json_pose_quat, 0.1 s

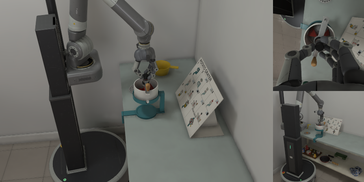R 391 -184 281, 1 0 -100, 100 10 1, 26, tips 0 -22 175, 30 14 175, 0 27 178, -30 14 176. Base. Camera 64 -1554 1212, 16 79 -60, 98 -22 -3
{"arm": {"position": [0.391, -0.184, 0.281], "rotation": [0.001, 0.672, 0.740, 0.003], "gripper": 0.026, "thumb": [0.000, -0.022, 0.175], "index": [0.030, 0.014, 0.175], "middle": [0.000, 0.027, 0.178], "ring": [-0.030, 0.014, 0.176]}, "base": [0.000, 0.000, 0.000]}

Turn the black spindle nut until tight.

{"arm": {"position": [0.393, -0.182, 0.281], "rotation": [-0.002, 0.811, 0.584, 0.001], "gripper": 0.012, "thumb": [0.000, -0.013, 0.172], "index": [0.030, 0.017, 0.176], "middle": [0.000, 0.017, 0.175], "ring": [-0.030, 0.016, 0.176]}}
